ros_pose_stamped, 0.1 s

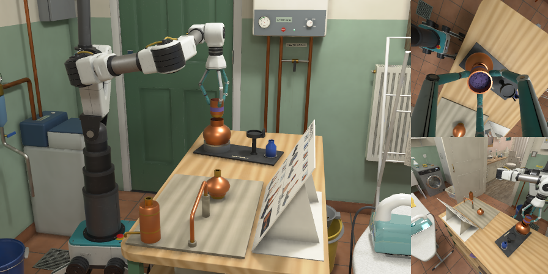R 540 -3 1038, 2 0 -100, 98 -19 2, 51, tips 0 -31 199, 28 16 199, -27 17 199. Base. Camera 624 -1845 1522, -7 94 -33, 100 7 -1
pose: {position: {x: 0.5399, y: -0.0029, z: 1.0379}, orientation: {x: 0.770, y: 0.638, z: 0.007, w: 0.005}}
gripper: {position: 0.0509}
thumb: {thumb_x: 0.0000, thumb_y: -0.0313, thumb_z: 0.1986}
index: {index_x: 0.0281, index_y: 0.0161, index_z: 0.1994}
middle: {middle_x: -0.0271, middle_y: 0.0168, middle_z: 0.1991}
base: {forward: 0.0000, left: 0.0000, turn_left: 0.000}

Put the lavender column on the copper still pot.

pose: {position: {x: 0.5405, y: -0.0018, z: 1.0339}, orientation: {x: 0.770, y: 0.638, z: 0.010, w: 0.004}}
gripper: {position: 0.0363}
thumb: {thumb_x: 0.0000, thumb_y: -0.0132, thumb_z: 0.1938}
index: {index_x: 0.0026, index_y: 0.0007, index_z: 0.1905}
middle: {middle_x: -0.0031, middle_y: 0.0018, middle_z: 0.1911}
base: {forward: 0.0000, left: 0.0001, turn_left: 0.000}
